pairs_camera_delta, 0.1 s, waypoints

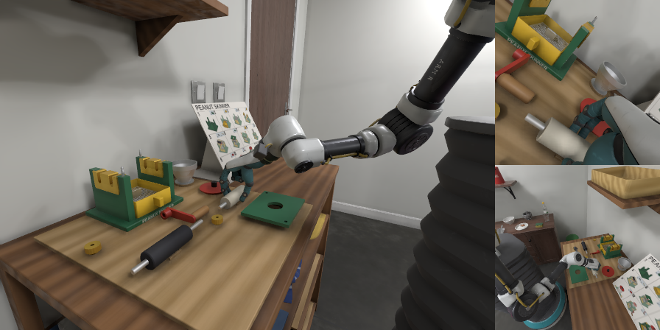R -34 81 649, -14 92 35, -88 -28 38, 31, tips 15 24 125, 24 70 125, 6 71 125, -10 40 66, -21 39 59. Base. Camera 303, 2 -96 -29

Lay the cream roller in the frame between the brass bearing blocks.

position x=+0 y=-3 z=-1 rotation rx=+0.3 ry=-0.3 rz=+0.3 grip=-17 thumb thumb_x=+2 thumb_y=+21 thumb_z=-6 index index_x=-1 index_y=-11 index_z=-2 middle middle_x=+0 middle_y=-9 middle_z=-3 ring ring_x=+0 ring_y=+0 ring_z=-4 little little_x=+1 little_y=+0 little_z=-4 | base forward=+0 left=+0 turn_left=+0.0
